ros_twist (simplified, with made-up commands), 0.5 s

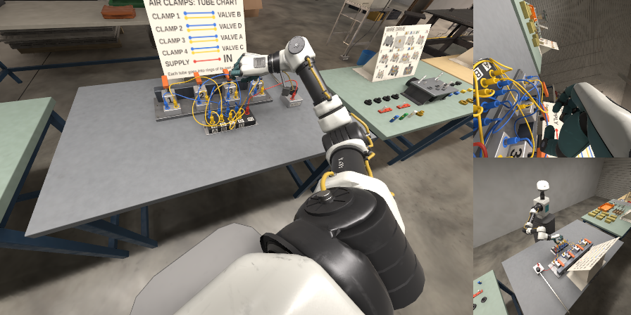R 580 -431 171, 70 11 -71, 22 90 36, 13, tips 17 27 107, 17 67 108, 6 43 74, -10 40 66, -21 39 60. Base. Camera 101 -52 503, 43 -38 -82, -59 -80 6

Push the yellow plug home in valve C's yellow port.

twist: {linear: {x: -0.063, y: 0.059, z: -0.044}, angular: {x: -0.44, y: -0.57, z: 0.77}}
gripper: {position: 0.013}
thumb: {thumb_x: 0.000, thumb_y: 0.000, thumb_z: 0.000}
index: {index_x: 0.000, index_y: 0.000, index_z: 0.000}
middle: {middle_x: 0.000, middle_y: 0.000, middle_z: 0.000}
ring: {ring_x: 0.000, ring_y: 0.000, ring_z: 0.000}
little: {little_x: 0.000, little_y: 0.000, little_z: 0.000}
cmd_vel: {linear: {x: 0.000, y: 0.000}, angular: {z: 0.000}}
